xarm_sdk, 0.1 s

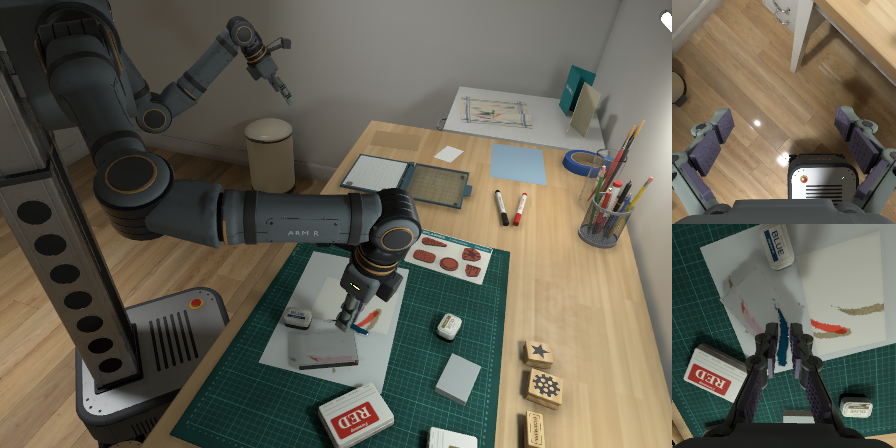R 362 -591 74, -16 20 -97, 86 51 -4, 13. L 548 217 130, 50 0 -87, 0 -100 0, 106. Camera 131 -1028 646, 34 72 -61, 91 -42 1
right.set_servo_cartesian([362.2, -590.7, 73.5, -177.8, -14.6, 120.4])
right.set_gripper_position(107)
left.set_servo_cartesian([548.3, 217.0, 130.2, 179.9, -30.1, 0.1])
left.set_gripper_position(850)

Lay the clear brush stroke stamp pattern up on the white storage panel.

right.set_servo_cartesian([376.2, -591.3, 74.8, -176.7, -11.9, 109.9])
right.set_gripper_position(85)
left.set_servo_cartesian([548.4, 216.9, 130.1, 179.9, -30.1, 0.1])
